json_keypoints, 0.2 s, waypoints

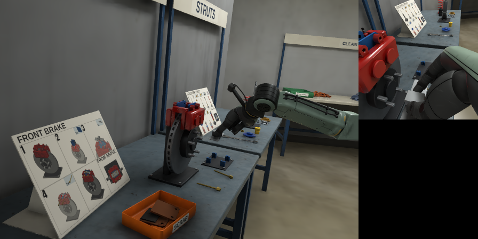R 566 184 961, 58 24 -78, 40 -92 1, 7, tips 21 38 148, 22 74 150, 9 54 76, -13 52 67. Base. Camera -88 1060 1241, 69 -69 -22, -69 -71 9
{"arm": {"points": [495.9, 154.9, 1054.3, 560.5, 196.0, 960.9, 571.1, 171.6, 961.3], "thumb": [20.5, 38.4, 148.4], "index": [21.7, 73.7, 149.6], "middle": [8.6, 54.4, 76.0], "ring": [-13.3, 52.2, 67.1]}, "base": [0.0, 0.0, 0.000]}

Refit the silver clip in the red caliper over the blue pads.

{"arm": {"points": [503.6, 147.6, 1103.9, 572.6, 184.9, 1012.6, 580.2, 166.4, 1013.0], "thumb": [22.5, 56.4, 143.4], "index": [24.2, 56.0, 143.9], "middle": [8.6, 54.0, 76.0]}, "base": [-0.3, 0.0, 0.000]}
